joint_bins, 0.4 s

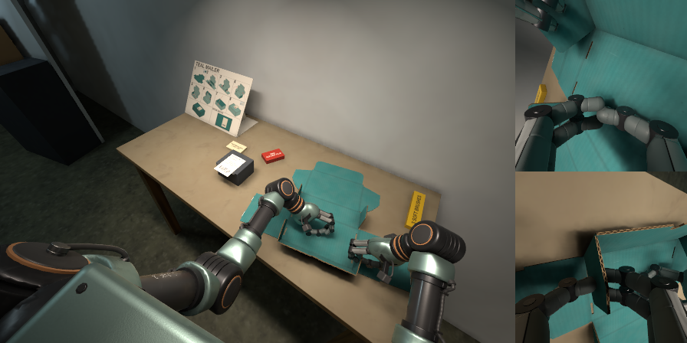R joints 13 -6 100 18 -107 -82, 490 -112 58, 8 39 -92, -1 92 40, 2, tips 0 -14 131, 12 5 131, -12 5 130. L joints 24 -9 66 41 -82 -65, 560 -18 22, 9 -76 -65, -37 58 -73, 0, tips 0 4 128, 12 -4 131, -12 -4 130. Torso joints 779. Base. Camera 122 35 693, 63 31 -71, 43 -90 0

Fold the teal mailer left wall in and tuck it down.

128 128 128 128 128 128 31 128 119 129 128 138 129 128 137 130 128 128 128 128 128 128 0 128 128 128 128 128 128 128 128 128 128 128 128 128
